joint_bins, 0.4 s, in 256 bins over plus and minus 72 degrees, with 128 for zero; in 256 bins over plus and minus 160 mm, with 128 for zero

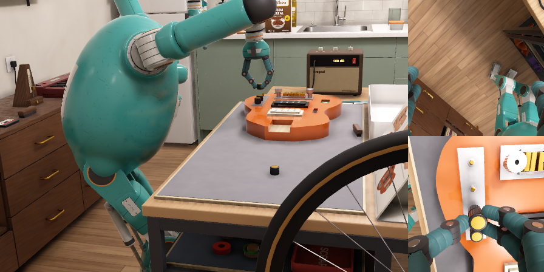R joints 126 59 -86 118 103 -80 111, 421 -76 974, 9 0 -100, 90 -43 8, 12, tips 0 -15 145, 12 15 146, -12 13 147. L joints 74 139 -48 122 -54 85 -57, 289 453 1055, 0 0 -100, 34 -94 0, 126, tips 0 75 145, 12 -74 147, -12 -74 147. Torso joints 420. Base. Camera -38 -1761 1324, 15 95 -29, 99 -17 -4

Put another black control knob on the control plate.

127 122 125 124 125 131 129 0 128 128 128 128 128 128 128 128 128 128 128 128 128 128 128 128 255 128 128 128 128 128 128 128 128 128 128 128 128 128
